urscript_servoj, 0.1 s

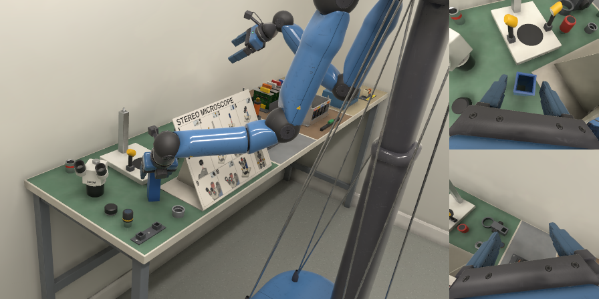R joints -10 5 125 0 -80 150, 578 -125 370, 75 14 -64, 47 -80 38, 94. L joints 47 6 78 40 -81 91, 462 411 97, 52 -38 -77, -59 -80 -1, 64. Torso joints 831. Base. Camera -400 1364 857, 48 -75 -46, -80 -59 11
servoj([-0.1777, 0.0884, 2.1852, 0.0071, -1.4003, 2.6207]) # right
rq_move(0) # right
servoj([0.8128, 0.1031, 1.3653, 0.7031, -1.4106, 1.5940]) # left
rq_move(80) # left
set_torso([0.831])
set_base([0.000, 0.000, 0.0000])

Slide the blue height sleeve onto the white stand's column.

servoj([0.7885, 0.1150, 1.3135, 0.7074, -1.3638, 1.5865]) # left
rq_move(189) # left
